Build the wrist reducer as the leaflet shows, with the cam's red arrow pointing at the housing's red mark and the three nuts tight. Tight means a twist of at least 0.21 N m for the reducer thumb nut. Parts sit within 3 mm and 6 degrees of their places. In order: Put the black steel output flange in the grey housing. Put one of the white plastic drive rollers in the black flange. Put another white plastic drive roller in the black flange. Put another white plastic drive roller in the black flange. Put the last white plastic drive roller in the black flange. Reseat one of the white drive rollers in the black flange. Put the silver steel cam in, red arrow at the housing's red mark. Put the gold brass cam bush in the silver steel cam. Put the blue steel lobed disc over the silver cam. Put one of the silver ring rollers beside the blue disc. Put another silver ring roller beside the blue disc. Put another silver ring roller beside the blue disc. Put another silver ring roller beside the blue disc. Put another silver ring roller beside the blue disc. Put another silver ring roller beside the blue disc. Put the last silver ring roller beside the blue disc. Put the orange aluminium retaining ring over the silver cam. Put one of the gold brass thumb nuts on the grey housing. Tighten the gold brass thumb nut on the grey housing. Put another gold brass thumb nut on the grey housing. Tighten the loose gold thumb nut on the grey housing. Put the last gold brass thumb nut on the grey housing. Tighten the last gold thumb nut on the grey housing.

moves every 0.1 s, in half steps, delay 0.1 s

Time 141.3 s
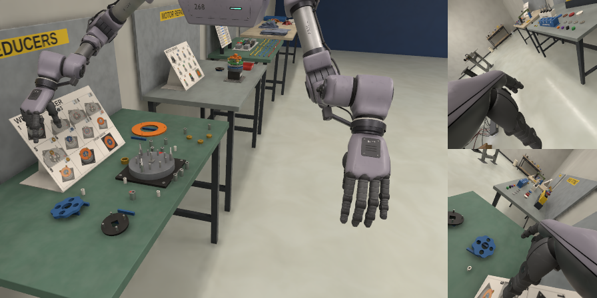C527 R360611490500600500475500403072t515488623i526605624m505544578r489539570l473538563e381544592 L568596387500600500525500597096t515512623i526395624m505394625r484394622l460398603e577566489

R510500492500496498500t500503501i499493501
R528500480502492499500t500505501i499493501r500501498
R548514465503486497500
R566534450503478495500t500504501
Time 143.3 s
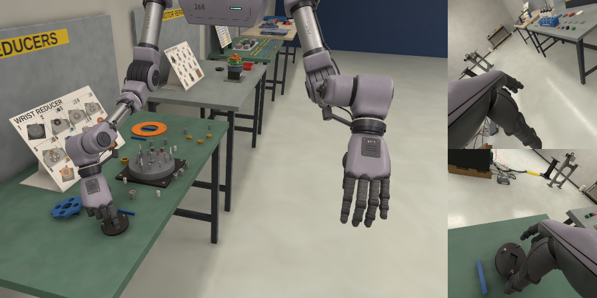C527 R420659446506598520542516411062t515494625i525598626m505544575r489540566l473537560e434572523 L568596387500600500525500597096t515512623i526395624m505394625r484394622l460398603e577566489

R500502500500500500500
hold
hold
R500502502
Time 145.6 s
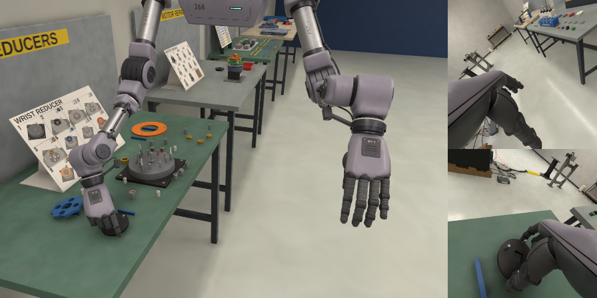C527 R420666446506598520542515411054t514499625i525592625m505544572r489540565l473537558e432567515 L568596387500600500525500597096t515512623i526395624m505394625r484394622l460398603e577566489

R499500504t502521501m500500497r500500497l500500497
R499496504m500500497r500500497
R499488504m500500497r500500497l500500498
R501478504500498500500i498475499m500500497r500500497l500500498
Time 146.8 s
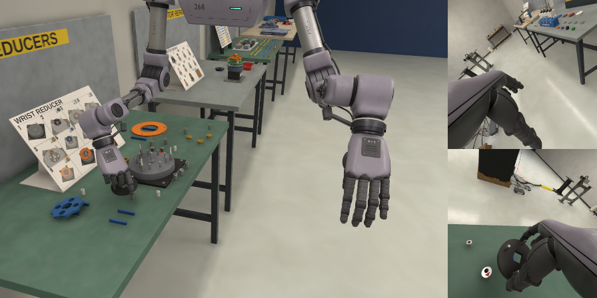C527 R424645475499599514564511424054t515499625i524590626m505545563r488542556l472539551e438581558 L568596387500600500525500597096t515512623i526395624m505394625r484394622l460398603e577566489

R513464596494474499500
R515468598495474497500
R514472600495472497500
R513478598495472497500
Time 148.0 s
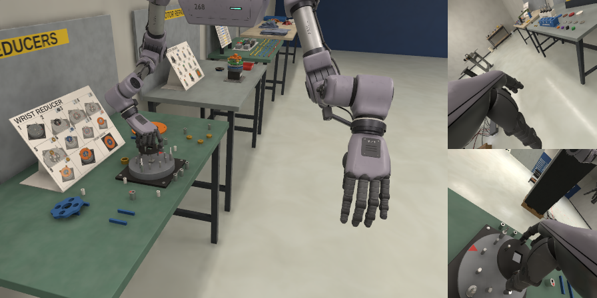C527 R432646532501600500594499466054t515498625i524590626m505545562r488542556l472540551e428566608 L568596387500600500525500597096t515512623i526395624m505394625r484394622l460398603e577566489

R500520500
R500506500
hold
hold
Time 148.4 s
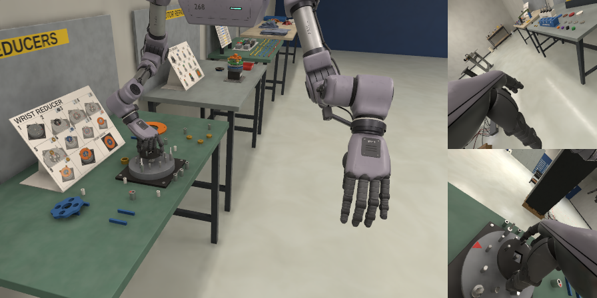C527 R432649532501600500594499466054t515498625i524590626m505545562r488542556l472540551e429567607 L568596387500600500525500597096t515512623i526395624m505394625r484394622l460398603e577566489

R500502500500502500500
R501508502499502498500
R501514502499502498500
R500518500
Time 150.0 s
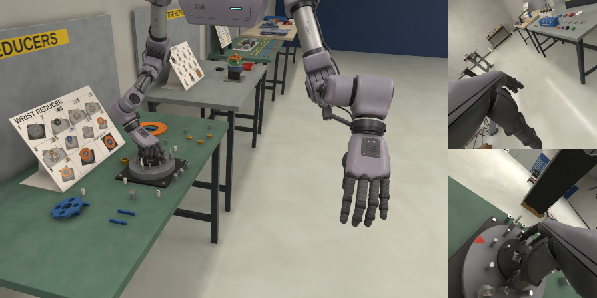C527 R433658532502600499593498464054t515498625i524590626m505545562r488542556l472540551e431569604 L568596387500600500525500597096t515512623i526395624m505394625r484394622l460398603e577566489

hold
R500504500t502518501i498483500l500501500
Rt501506501i500494500
Rt500499500i500501500l500499500
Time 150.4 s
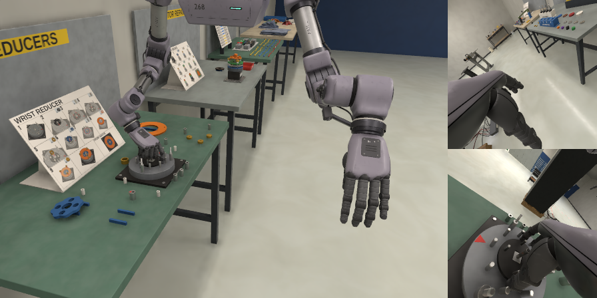C527 R433658532501600500593499464055t515498625i524591626m505545562r488542556l472540551e432570603 L568596387500600500525500597096t515512623i526395624m505394625r484394622l460398603e577566489

Rl500499500
Rt500499500i500501500
hold
Rt500499500i500501500
hold
R500498502i500501500
R500476502t500499500
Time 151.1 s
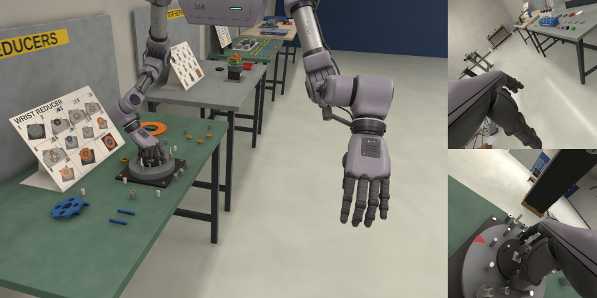C527 R433658532501600499593499464059t515495625i525593626m505545562r488542556l472539551e432570603 L568596387500600500525500597096t515512623i526395624m505394625r484394622l460398603e577566489

R500446502
R500424502i500503500m500499505r500499504l500499503
R500416500m500499506r500499505l500499505
R500434500t500501500m500500506r500498506
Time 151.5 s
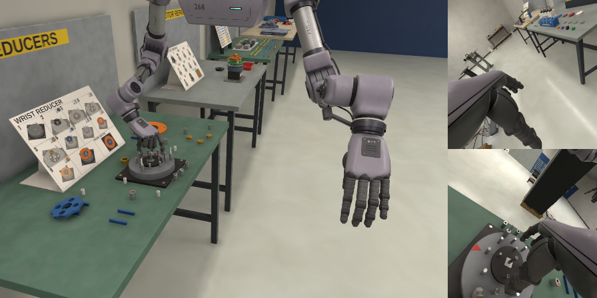C527 R433643532501600499593498464060t515495625i525596626m505544566r488541559l473538554e426564610 L568596387500600500525500597096t515512623i526395624m505394625r484394622l460398603e577566489

R500456500i500501500m500500506r500499505l500499505
R500478500m500500505r500499504
Rm500499504r500500503
Rl500500501
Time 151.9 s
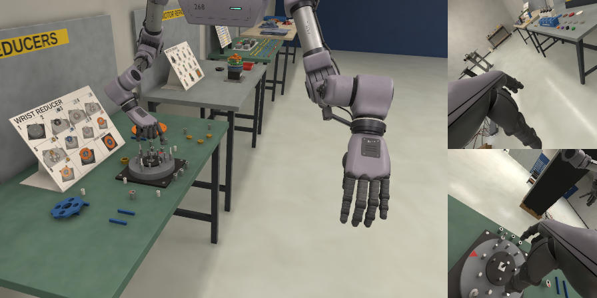C527 R433637532502600499593498464060t515496625i525597626m505543573r489540565l473537559e423561612 L568596387500600500525500597096t515512623i526395624m505394625r484394622l460398603e577566489

Rm500500501l500500501
Rm500500501
Rt500499500i500501500m500500505
Rt500497500i500504500m500502522
Rt500494499i501507499m500523542
Rt500494499i501507499m500555545
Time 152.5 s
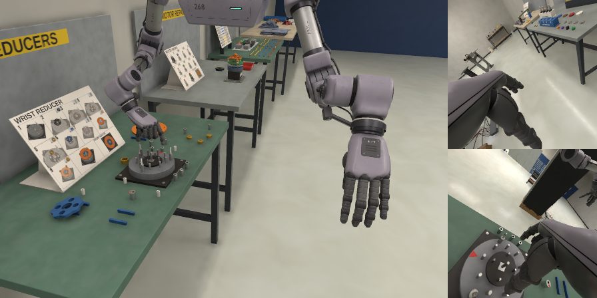C527 R433637532502600499593498464063t515493625i525600626m505543588r489540566l473537560e423561612 L568596387500600500525500597096t515512623i526395624m505394625r484394622l460398603e577566489

Rt500495499m500554528
Rm500538509
Rm500518500
hold
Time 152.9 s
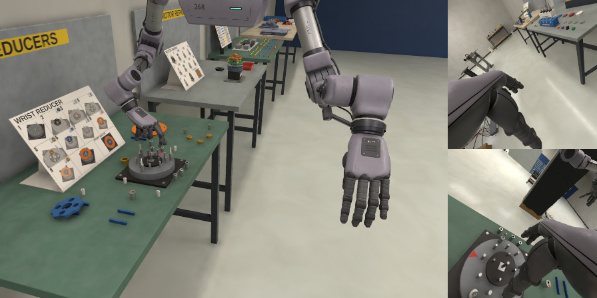C527 R433637532502600499593498464096t515488623i526605624m505602626r489540566l473537560e423561612 L568596387500600500525500597096t515512623i526395624m505394625r484394622l460398603e577566489

Rt500502501i500498501m500501499
R503496486500498500500t500509501i499494501m500495499
R510488467t500513502i499491501m500491500
R519496441500496502500t500514501i499490500m500490500
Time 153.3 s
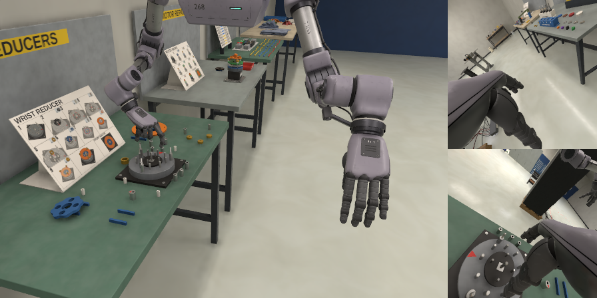C527 R434636529502600499594498465089t515496624i525599627m505600625r489540566l473537560e425564610 L568596387500600500525500597096t515512623i526395624m505394625r484394622l460398603e577566489

R525514418501494502500t500512500m500489500
R530530402502494500500t500511500i499494499m500489500
R530536398500494500500t500510500i499492500m500489500
R528542406500492502500t500510500i499490500m500489500
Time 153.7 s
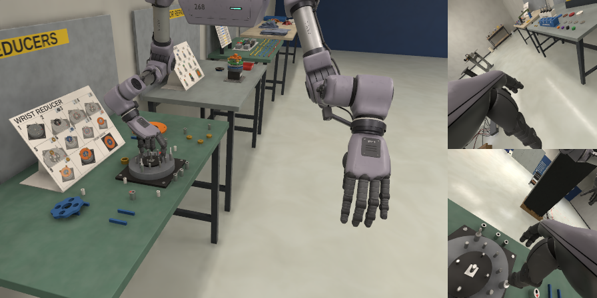C527 R439641510501600500595499469063t515510625i524589625m505586625r489540566l473537560e441578588 L568596387500600500525500597096t515512623i526395624m505394625r484394622l460398603e577566489

R529548408501492502500t500510500i499489500m500489500
R527552416501494502500t500509500i499489500m500489500
R521556431500496502500t500509500i499489500m500489500
R514554452t500509500i499489500m500489500
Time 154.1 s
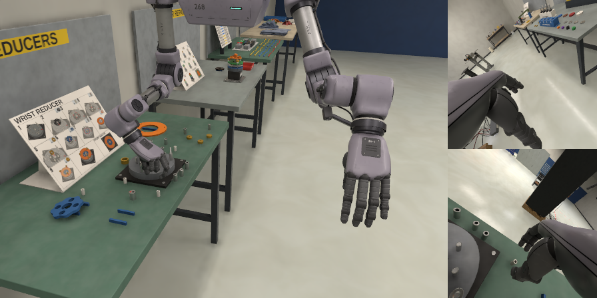C527 R445653492500600501597500474038t515521625i523575626m505573625r489540566l473537560e449582565 L568596387500600500525500597096t515512623i526395624m505394625r484394622l460398603e577566489

R506542477t500508500i499489500m500495500
R501526494t500504500i499494500m500495500
Ri500498500m500498500
R500502500t500507498i500497499m500495499r500500499l500500499
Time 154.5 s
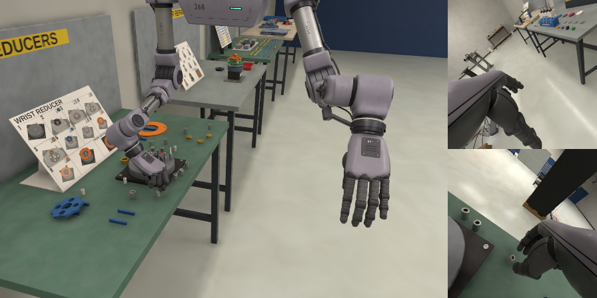C527 R446659489500600500597500474023t515528625i522566626m505565625r489540566l473537560e449582560 L568596387500600500525500597096t515512623i526395624m505394625r484394622l460398603e577566489

Rt500501500i500499500m500499500r500500501l500501500
Rl500500501
R500508506500498500500r500500501l500500501
R503524513t500499500
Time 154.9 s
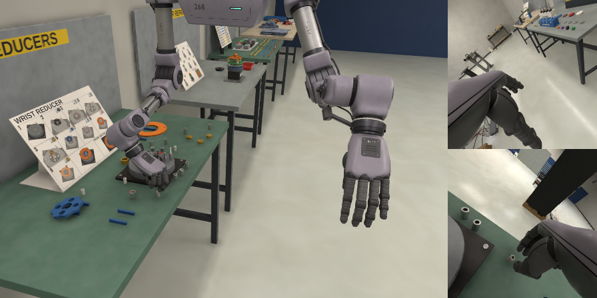C527 R446660489500600500597500475020t515529625i522565626m505564625r489540566l473538560e449582560 L568596387500600500525500597096t515512623i526395624m505394625r484394622l460398603e577566489

R505532514
R502534507
R500522500
hold
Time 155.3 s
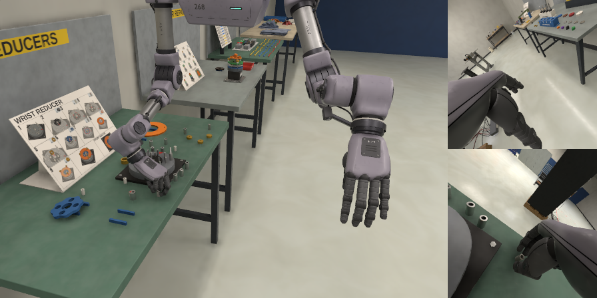C527 R447667491500600500597500475020t515529624i522565626m505564625r489540566l473538560e449582559 L568596387500600500525500597096t515512623i526395624m505394625r484394622l460398603e577566489

R500502500
hold
Ri500499500
Rt500504500i500495500m500496500
Rt500505500i499494500m500495500
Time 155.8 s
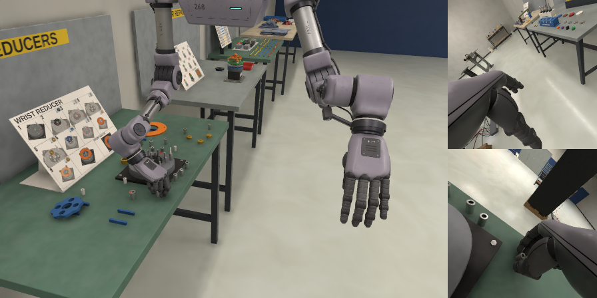C527 R447667491500600500597500475020t515529624i522565626m505564625r489540566l473538560e449582559 L568596387500600500525500597096t515512623i526395624m505394625r484394622l460398603e577566489

Rt500505500i499494500m500495500
Rt500505500i499494500m500495500
Rt500504500i499494500m500495500
Rt500504500i499493500m500495500
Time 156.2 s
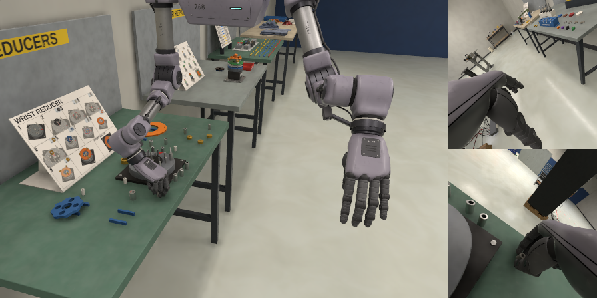C527 R447667491500600500597500475007t515535624i521557626m505558626r489540566l473538560e449582559 L568596387500600500525500597096t515512623i526395624m505394625r484394622l460398603e577566489

Rt500502499i500497499m500499499
Rt501507498i500497498m500498498r500500498l500500498
Rt501510496i500496497m500497497r500500497
Rt501509498i500498498m500497499r500500497l500500497
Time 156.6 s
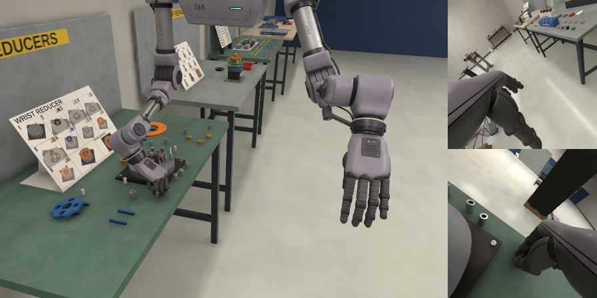C527 R447667491500600500597500475004t515536624i521554626m505556625r489540565l473538559e449582559 L568596387500600500525500597096t515512623i526395624m505394625r484394622l460398603e577566489

R497484503t500506498m500498499r500500497
R496458509t500504499m500497499r500500497l500500498
R489438528500496500500r500500497l500500498
R477428552500492500500t501506498r500500497l500500498
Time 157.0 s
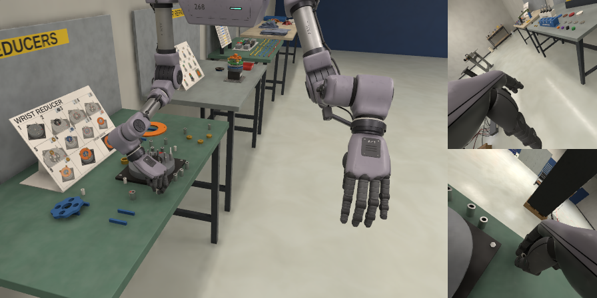C527 R446662492500600500597500475004t515537624i521555626m505557625r489540562l473538557e449582562 L568596387500600500525500597096t515512623i526395624m505394625r484394622l460398603e577566489

R469428568500490500500t501507498i500496499l500500498
R464432580500488500500i500495498m500496498r500501498l500501498
R463446583502488499500r500501498l500501498
R459456589502488499500r500501498l500501498
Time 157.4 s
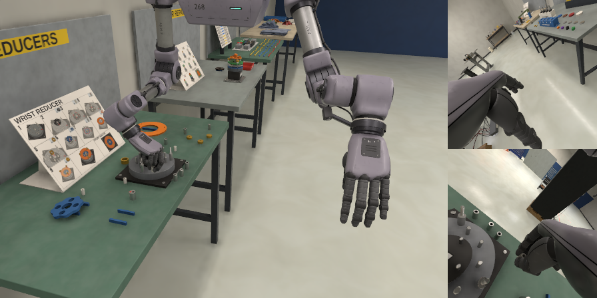C527 R439645507499600499599501483004t515537624i521554625m505557625r488541559l473538554e441579583 L568596387500600500525500597096t515512623i526395624m505394625r484394622l460398603e577566489

R462482587500488498500t500508498i500497499r500501498l500501498
R466512580500490498500
R476532554502492499500
R488536524t501505498i500497499m500497499l500501500
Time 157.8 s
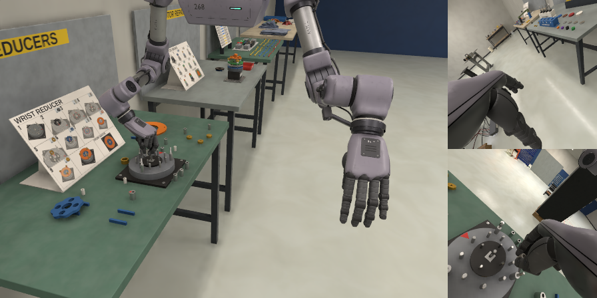C527 R431644525500600500600500491004t515537624i521554625m505557625r488542556l472539552e430573596 L568596387500600500525500597096t515512623i526395624m505394625r484394622l460398603e577566489

R497526505r500500501
R500510500l500500501
hold
R500500500
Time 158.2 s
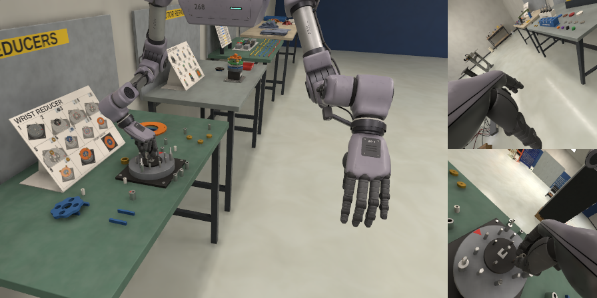C527 R430648526500600500600500492004t515537624i521554625m505557625r488542557l472540552e430573595 L568596387500600500525500597096t515512623i526395624m505394625r484394622l460398603e577566489

hold
R500500502500500502500
R499500504498500501500
R497500505
R496500507
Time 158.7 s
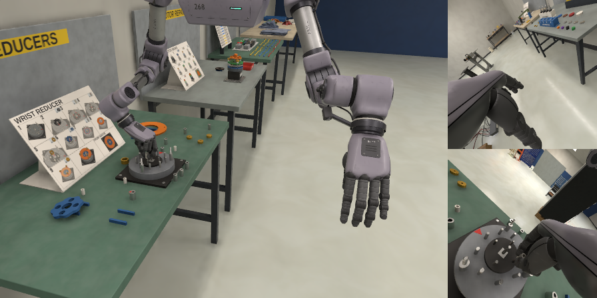C527 R430648527500600499600500492004t515537624i521554625m505557625r488542557l472540552e429573597 L568596387500600500525500597096t515512623i526395624m505394625r484394622l460398603e577566489

R497500503500500502500
R500500502
hold
hold
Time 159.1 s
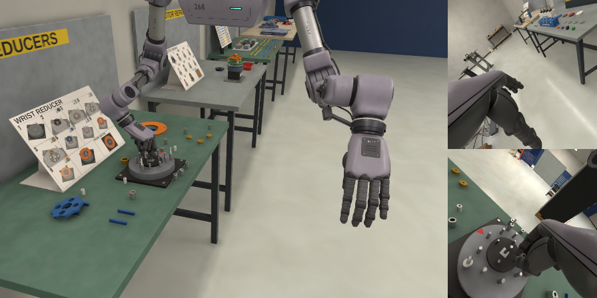C527 R429648528499600499600501492004t515537624i521554625m505557625r488542557l472540552e429572597 L568596387500600500525500597096t515512623i526395624m505394625r484394622l460398603e577566489

R500502500
R500506500
R500512500498500500500
R500518500
R500522500
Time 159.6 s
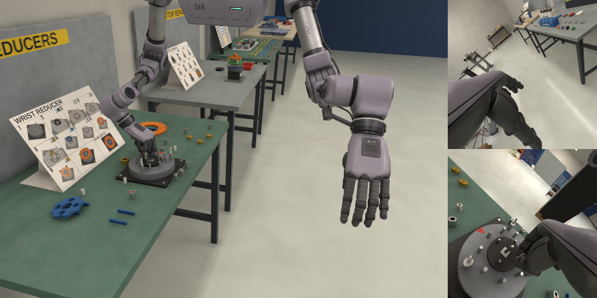C527 R429650528499600498600501492004t515537624i521554625m505557625r488542557l472540552e430573597 L568596387500600500525500597096t515512623i526395624m505394625r484394622l460398603e577566489

R502522499
R500522500t499507498r500500501
R496520501t500509498i500497499r500501500
R494518500m500500503l500500499
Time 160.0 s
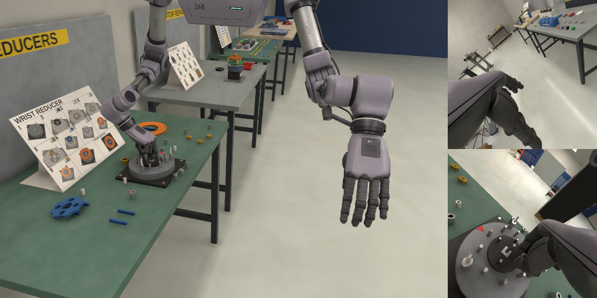C527 R430652527500600498600500492003t516535624i521552625m505553620r488542558l472540552e431573596 L568596387500600500525500597096t515512623i526395624m505394625r484394622l460398603e577566489

R494516500r500500499
Rr500500499l500501499
R494514500
R494502500
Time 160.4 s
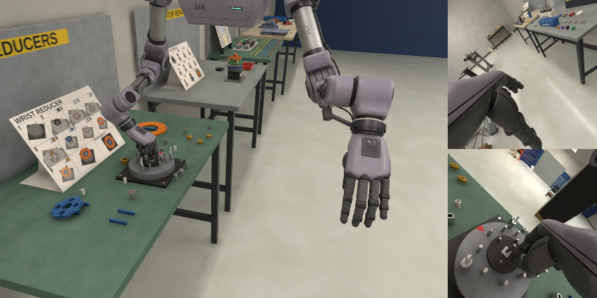C527 R431652527500600498600500492002t517535625i521551624m505553620r488543557l472540551e431573596 L568597387500600500525500597096t515512623i526395624m505394625r484394622l460398603e577566489

R492490500
R496480501
R500476500m500495498r500500499
R500484500t499504499i500501500m500495498
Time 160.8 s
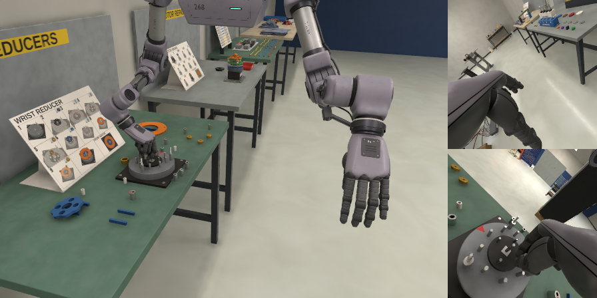C527 R430649527499600498600501492002t516537624i521551624m505556625r488543556l472540551e429572598 L568596387500600500525500597096t515512623i526395624m505394625r484394622l460398603e577566489

R500494500r500499501l500499501
hold
Rt500504498i500499500r500499502
hold
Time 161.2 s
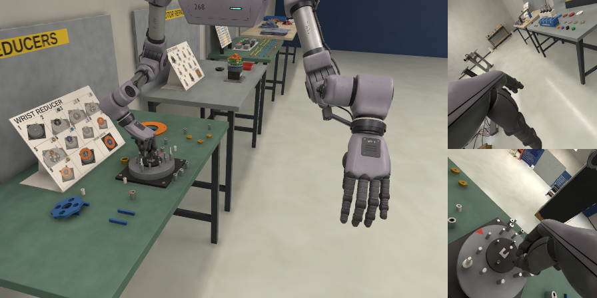C527 R430648527499600498600501492003t516536625i521553625m505556625r488542557l472540552e429572598 L568596387500600500525500597096t515512623i526395624m505394625r484394622l460398603e577566489

R498502501
R495502505502500499500
R494502507503500497500
R495502505503500497500
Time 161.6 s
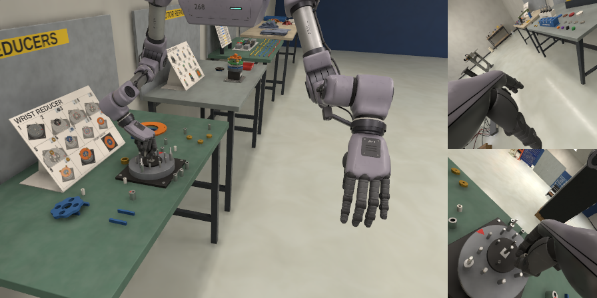C527 R429648528500600499600500492003t516535624i521552625m505555624r488542558l472539552e428572598 L568596387500600500525500597096t515512623i526395624m505394625r484394622l460398603e577566489

R497502503
hold
hold
R500506500
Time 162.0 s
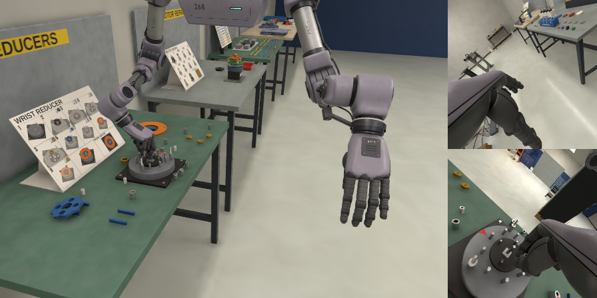C527 R429648529501600500600499492003t516535624i521552625m505555624r488542558l472539552e427572598 L568596387500600500525500597096t515512623i526395624m505394625r484394622l460398603e577566489

R500512500498500500500
R502518500
R502522500
R500522500
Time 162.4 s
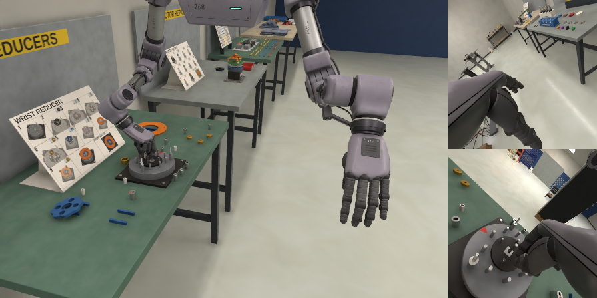C527 R429651529501600500600499492003t516535624i521552625m505554624r488542558l472539552e428572597 L568596387500600500525500597096t515512623i526395624m505394625r484394622l460398603e577566489

R500520502t500507499
R498518501t499509497i500499499m500501502
Rt499511497i500498499r500501499
Rl500501499
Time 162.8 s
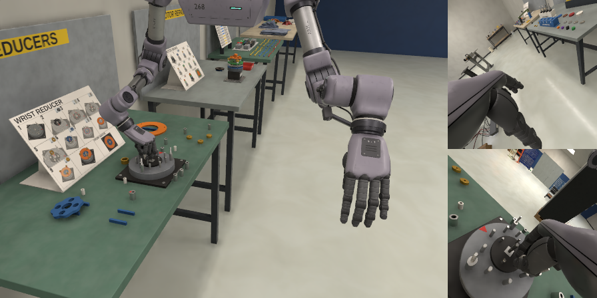C527 R429653529502600499600498492001t517535624i521551624m505551620r488542558l472539552e429573596 L568596387500600500525500597096t515512623i526395624m505394625r484394622l460398603e577566489

Rr500501498
R495512503
R495502503
R496488501
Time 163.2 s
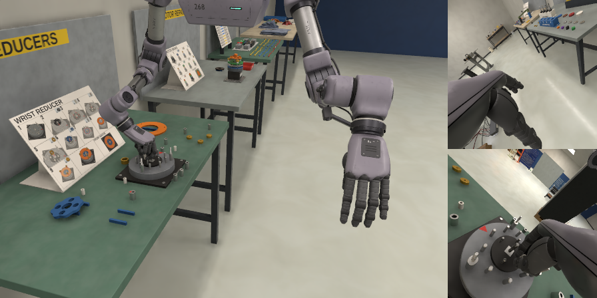C527 R429652529501600499600499492001t517536624i521551624m505553621r488543556l472540551e428572597 L568596387500600500525500597096t515512623i526395624m505394625r484394622l460398603e577566489

R498480501
R501476502t499507498m500495499
R502484500t499504499i500501500m500495498r500500501
Rl500499501
